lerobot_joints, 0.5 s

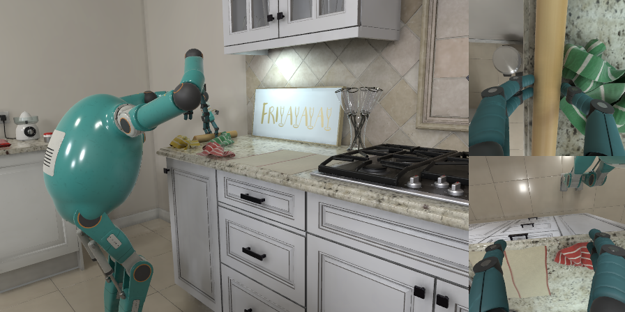R joints 37 104 30 125 -50 115 147, 280 -339 1114, 0 0 -100, 0 100 0, 126, tips 0 -75 146, 12 74 147, -12 74 147. L joints 113 47 -83 56 -88 77 -53, 706 186 948, 26 0 -96, 3 -100 1, 38, tips 0 29 145, 12 -26 146, -12 -27 146. Torso joints 421. Base. Camera -534 -1662 1242, 59 78 -19, 79 -61 -3
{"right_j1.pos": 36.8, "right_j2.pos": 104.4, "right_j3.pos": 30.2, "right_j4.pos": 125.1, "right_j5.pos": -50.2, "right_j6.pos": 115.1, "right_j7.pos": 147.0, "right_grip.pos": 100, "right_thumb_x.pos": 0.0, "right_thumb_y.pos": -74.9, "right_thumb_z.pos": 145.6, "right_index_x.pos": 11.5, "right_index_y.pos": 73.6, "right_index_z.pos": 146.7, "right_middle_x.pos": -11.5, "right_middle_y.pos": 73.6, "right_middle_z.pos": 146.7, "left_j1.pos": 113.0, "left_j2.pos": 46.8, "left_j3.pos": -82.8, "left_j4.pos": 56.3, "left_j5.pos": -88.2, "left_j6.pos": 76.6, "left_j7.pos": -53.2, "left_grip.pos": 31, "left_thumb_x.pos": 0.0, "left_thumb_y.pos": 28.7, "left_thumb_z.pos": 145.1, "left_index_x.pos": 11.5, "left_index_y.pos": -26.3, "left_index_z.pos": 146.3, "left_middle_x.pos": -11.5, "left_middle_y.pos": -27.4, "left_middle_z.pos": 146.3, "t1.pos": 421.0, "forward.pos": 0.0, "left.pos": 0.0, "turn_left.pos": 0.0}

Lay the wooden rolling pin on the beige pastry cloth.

{"right_j1.pos": 36.8, "right_j2.pos": 104.6, "right_j3.pos": 30.0, "right_j4.pos": 125.0, "right_j5.pos": -50.2, "right_j6.pos": 114.9, "right_j7.pos": 146.8, "right_grip.pos": 100, "right_thumb_x.pos": 0.0, "right_thumb_y.pos": -74.9, "right_thumb_z.pos": 145.6, "right_index_x.pos": 11.5, "right_index_y.pos": 73.6, "right_index_z.pos": 146.8, "right_middle_x.pos": -11.5, "right_middle_y.pos": 73.6, "right_middle_z.pos": 146.8, "left_j1.pos": 115.2, "left_j2.pos": 46.8, "left_j3.pos": -82.2, "left_j4.pos": 55.1, "left_j5.pos": -87.4, "left_j6.pos": 79.1, "left_j7.pos": -54.2, "left_grip.pos": 0, "left_thumb_x.pos": 0.0, "left_thumb_y.pos": 2.1, "left_thumb_z.pos": 136.1, "left_index_x.pos": 11.5, "left_index_y.pos": -6.3, "left_index_z.pos": 140.7, "left_middle_x.pos": -11.5, "left_middle_y.pos": -4.5, "left_middle_z.pos": 139.4, "t1.pos": 420.9, "forward.pos": 0.0, "left.pos": 0.0, "turn_left.pos": 0.0}
